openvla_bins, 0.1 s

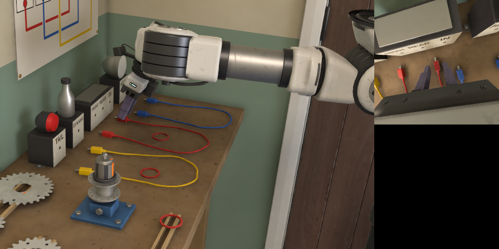R -159 -34 1393, -42 78 47, 26 -39 88, 30. Base. Camera 586, 8 -91 -41

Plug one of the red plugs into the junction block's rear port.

128 130 129 128 128 128 70 128 128 128
